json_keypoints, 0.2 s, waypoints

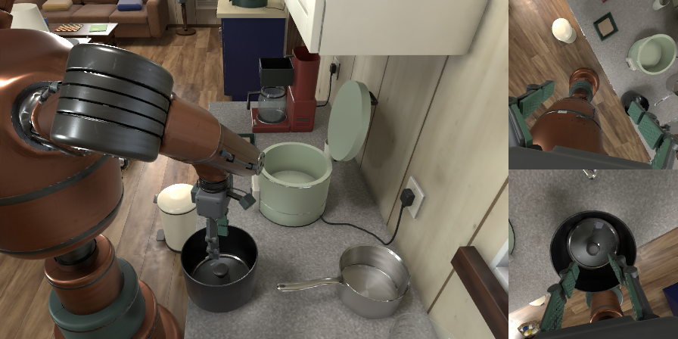R 209 -451 177, 0 0 -100, -86 -50 0, 63. L 430 -38 626, 0 0 -100, 0 -100 0, 138. Camera -162 -891 847, 59 52 -62, 67 -74 2
{"right": {"points": [209.0, -451.1, 296.9, 244.9, -430.2, 176.9, 173.3, -471.9, 176.8]}, "left": {"points": [430.2, -38.3, 746.4, 430.3, -117.3, 626.5, 430.1, 40.7, 626.4]}}

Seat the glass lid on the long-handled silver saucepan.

{"right": {"points": [209.3, -450.1, 289.5, 245.2, -429.2, 169.6, 173.6, -470.9, 169.5]}, "left": {"points": [430.2, -37.9, 746.4, 430.3, -117.0, 626.4, 430.1, 41.0, 626.3]}}
